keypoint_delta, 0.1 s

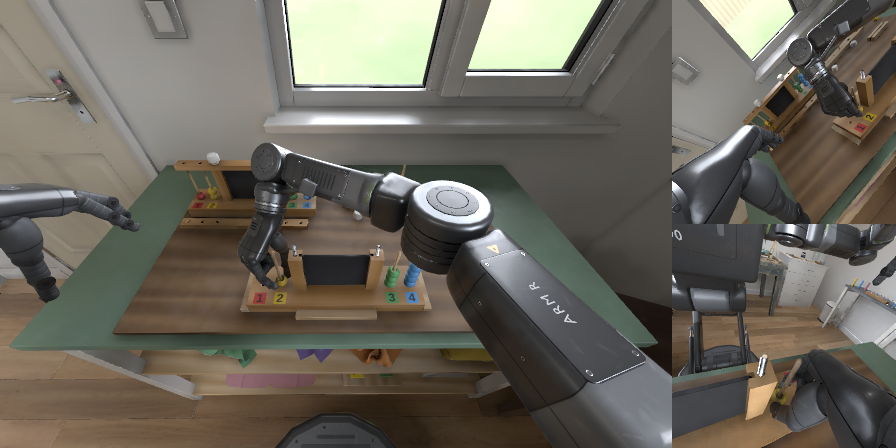R -113 425 254, 27 94 -23, -64 0 -77, 9, tips 16 29 125, 16 62 126, 7 45 64, -10 42 57, -21 41 52. L -331 266 196, 0 100 0, -26 0 -97, 96, tips 15 12 123, 21 -106 124, 4 -106 125, -13 -107 122, -28 -104 102. Base. Head 0 37. Camera 488, 0 72 69, 100 0 0

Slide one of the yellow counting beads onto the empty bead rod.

R500505500494500493506500507t501508498i501492498m500500500r500499500l500499501 L500500500 B500500500
